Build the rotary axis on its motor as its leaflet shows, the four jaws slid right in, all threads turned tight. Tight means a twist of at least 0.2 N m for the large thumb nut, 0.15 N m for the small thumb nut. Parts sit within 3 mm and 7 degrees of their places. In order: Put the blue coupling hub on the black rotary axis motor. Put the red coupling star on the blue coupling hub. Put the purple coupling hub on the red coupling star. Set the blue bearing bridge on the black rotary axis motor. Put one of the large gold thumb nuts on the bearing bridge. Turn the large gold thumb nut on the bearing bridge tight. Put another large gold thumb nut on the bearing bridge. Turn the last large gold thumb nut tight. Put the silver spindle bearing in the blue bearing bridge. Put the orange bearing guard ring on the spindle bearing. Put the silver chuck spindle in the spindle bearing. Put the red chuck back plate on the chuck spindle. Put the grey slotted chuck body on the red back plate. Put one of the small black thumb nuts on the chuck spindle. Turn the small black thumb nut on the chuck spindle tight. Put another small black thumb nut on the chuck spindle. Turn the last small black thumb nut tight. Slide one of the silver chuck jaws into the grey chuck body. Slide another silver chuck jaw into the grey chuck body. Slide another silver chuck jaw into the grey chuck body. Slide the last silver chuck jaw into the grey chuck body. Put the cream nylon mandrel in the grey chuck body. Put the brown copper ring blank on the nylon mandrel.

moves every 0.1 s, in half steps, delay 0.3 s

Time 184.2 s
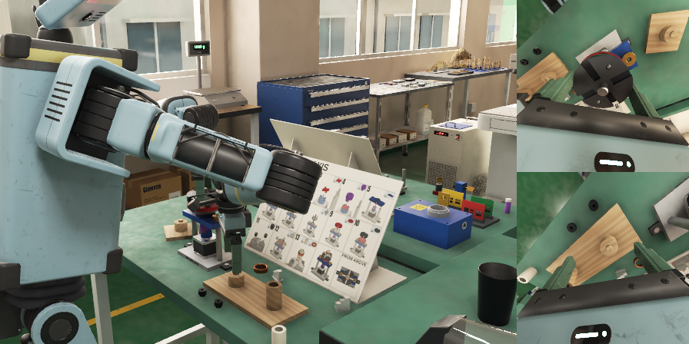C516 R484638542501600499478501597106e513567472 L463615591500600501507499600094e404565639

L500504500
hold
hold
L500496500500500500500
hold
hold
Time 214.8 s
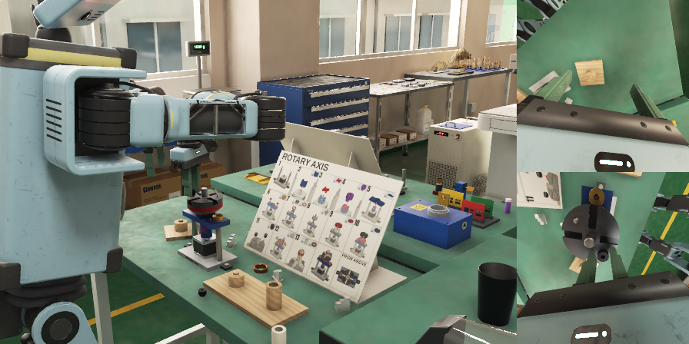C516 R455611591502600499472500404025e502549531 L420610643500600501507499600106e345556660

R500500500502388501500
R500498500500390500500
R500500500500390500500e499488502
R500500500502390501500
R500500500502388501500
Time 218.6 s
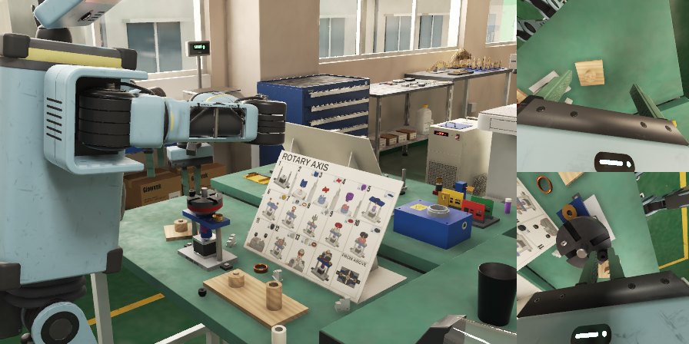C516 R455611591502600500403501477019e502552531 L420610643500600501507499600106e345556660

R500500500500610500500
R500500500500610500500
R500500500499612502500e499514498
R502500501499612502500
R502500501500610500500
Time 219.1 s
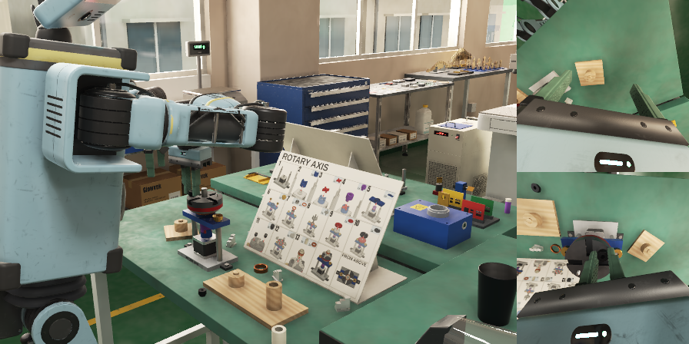C516 R455612591502600500430501572019e502556530 L420610643500600501507499600106e345556660

R502500501500610500500
R502500501500612500500e496514499
R502500501500604500500
R502500501500566500500
hold
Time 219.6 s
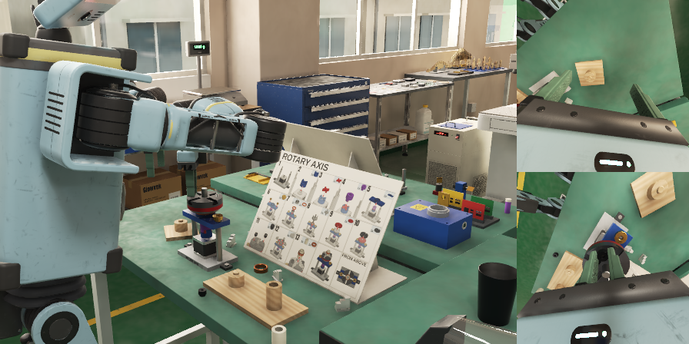C516 R455612591501600500525500597019e501560529 L420610643500600501507499600106e345556660

hold
hold
R500500500498500499510
R500500500498500499506
R500500500
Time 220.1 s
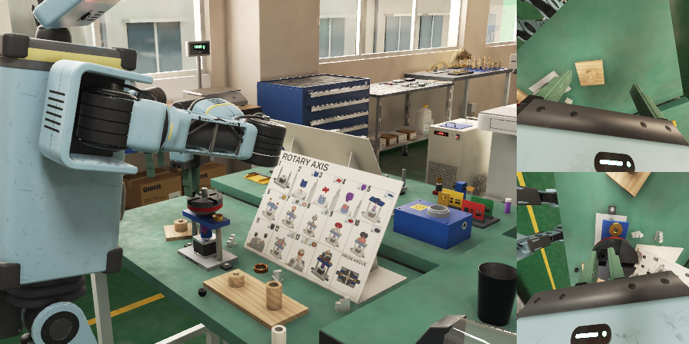C516 R455612591501600500552500585019e501562529 L420610643500600501507499600106e345556660

hold
R500500500502476501500
R500500500502434501500
R500500500500404500500e505480504
R500500500500394500500
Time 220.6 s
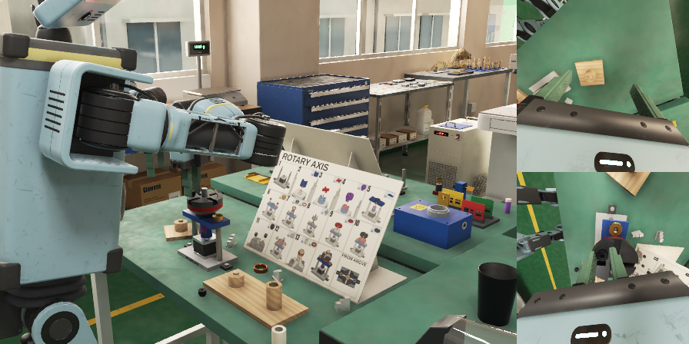C516 R455612591501600499547500588025e501561529 L420610643500600501507499600106e345556660

R500500500500392500500
R498498499500392500500
R498500499500392500500e501480502
R500500500500392500500
R500500500500394500500
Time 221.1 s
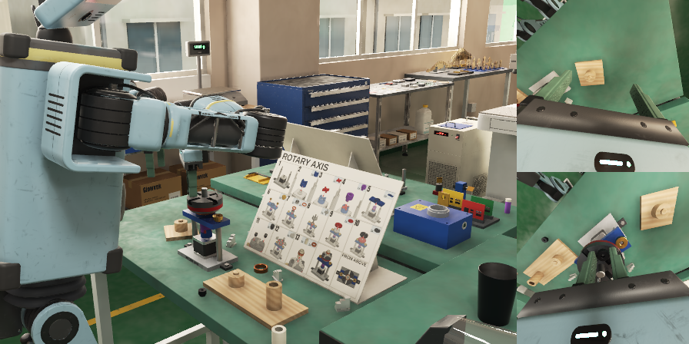C516 R455611591501600499456501590025e502557530 L420610643500600501507499600106e345556660

R500502500500394500500
R500500500502392501500e504484501
R500498500500392500500
R500500500500394500500
R500500500500394500500
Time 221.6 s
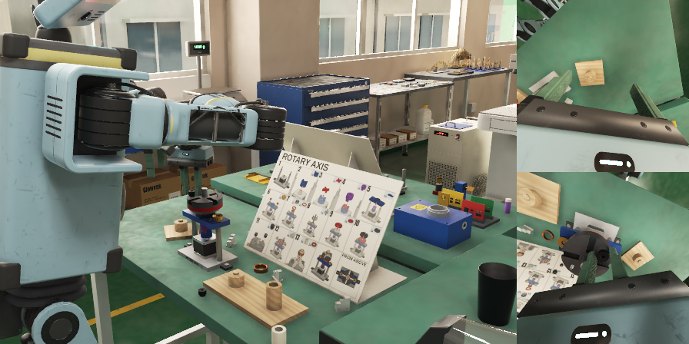C516 R455612591502600500401502511025e502553530 L420610643500600501507499600106e345556660

R500500500500392500500
R500500500500392500500e501484502
R500500500500392500500
R500500500500392500500
R498500499499394502500
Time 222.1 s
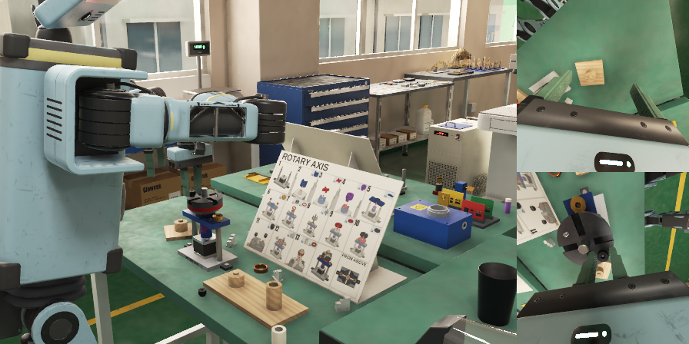C516 R455612591502600499429501430025e502551531 L420610643500600501507499600106e345556660

R500500500500394500500
R500500500502392501500e500486500
R500500500502392501500
R500498500500394500500
R500502500500394500500
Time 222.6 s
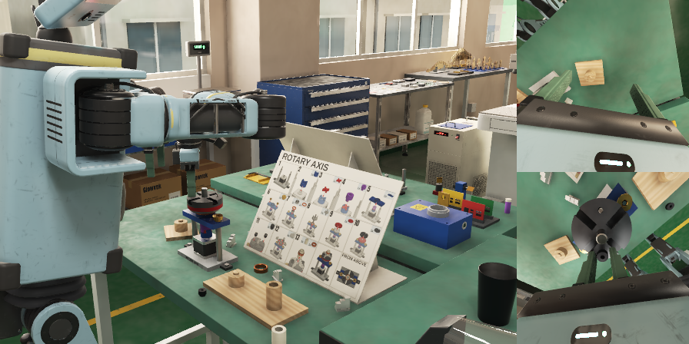C516 R455612591501600499530499405025e503548531 L420610643500600501507499600106e345556660

R500500500500392500500
R500500500500392500500e501488502
R500500500500392500500
R500500500502394501500
R500498500502418501500
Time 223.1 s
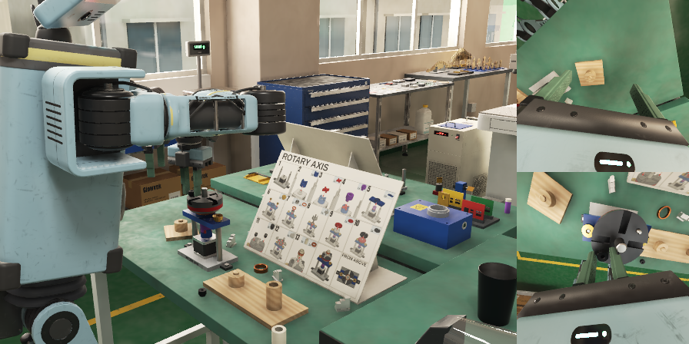C516 R455612591502600499593498464025e502546531 L420610643500600501507499600106e345556660

R500500500500458500500
R500500500
hold
R500500500500502500487
hold
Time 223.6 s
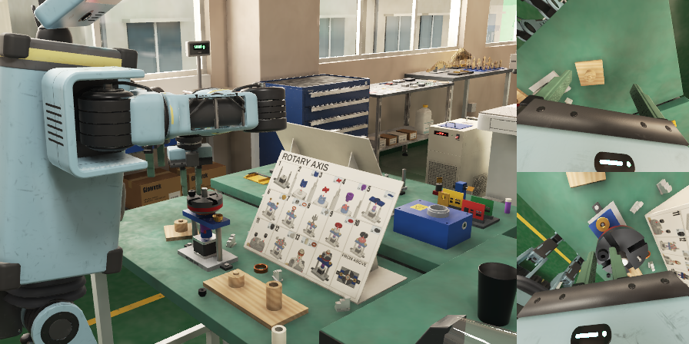C516 R455612591502600500595498531025e503545532 L420610643500600501507499600106e345556660

hold
hold
R500500500500500500492
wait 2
R500500500500544500500e501498498
R500500500500588500500
R500500500500606500500
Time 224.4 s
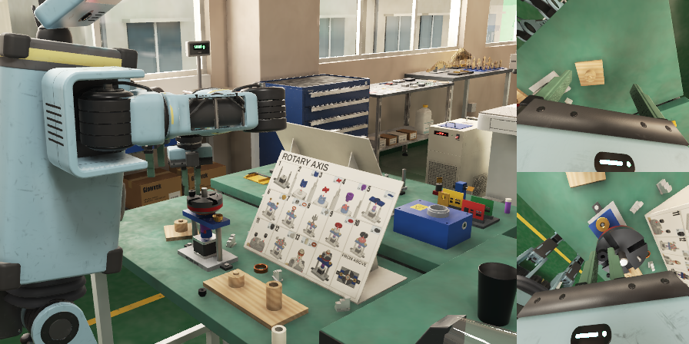C516 R455611591502600499595498530019e503545532 L420610643500600501507499600106e345556660

R500500500500606500500e501504498
R500500500500606500500
R500500500500606500500
R500500500500608500500
R500500500498608499500e500506500
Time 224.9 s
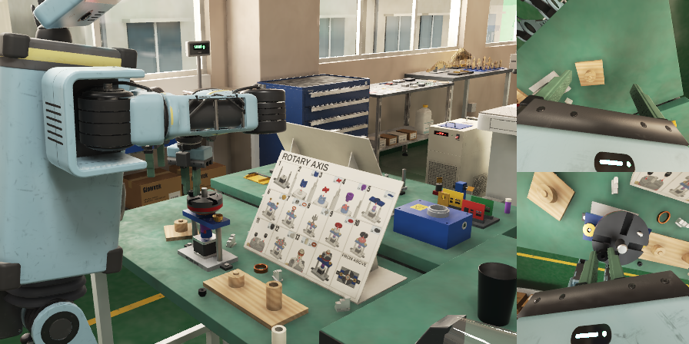C516 R455612591502600500582498444019e502546531 L420610643500600501507499600106e345556660

R500500500498608499500
R500500500500606500500
R501500498500608500500e501506498
R501500498500608500500
R501500498498606499500
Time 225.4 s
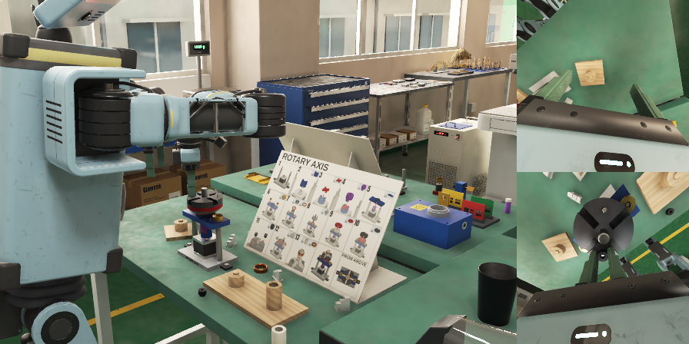C516 R455612591502600500507499400019e502548531 L420610643500600501507499600106e345556660

R501500498498606499500
R500500500500608500500e501508498
R502500501500608500500
R502500501500606500500
R502500501500608500500
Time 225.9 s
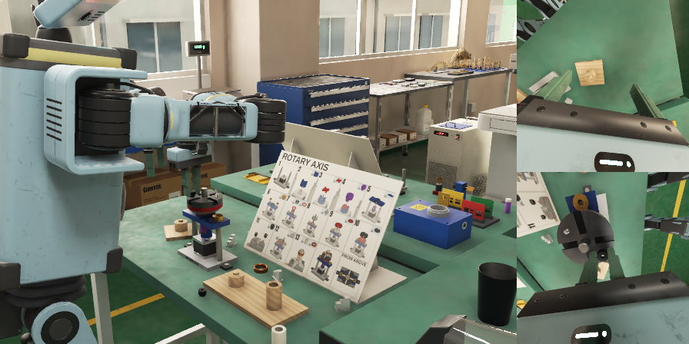C516 R455612591502600500421501439019e502551531 L420610643500600501507499600106e345556660

R500500500500608500500e501508498
R500500500500608500500
R500500500500606500500
R500500500500606500504
R501500498499608502500e499512496
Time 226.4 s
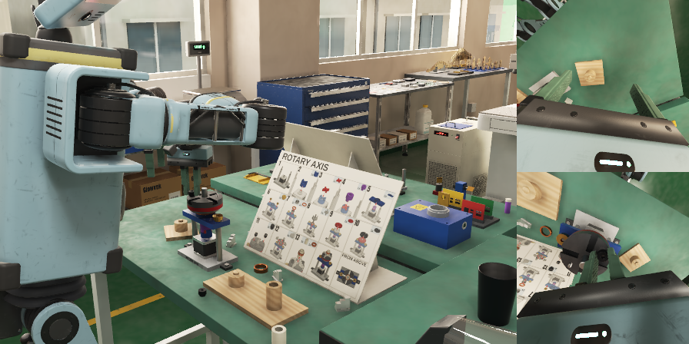C516 R455612591502600500410502543018e502554530 L420610643500600501507499600106e345556660

R499500496499604502500
R501500498500482500500
hold
hold
hold
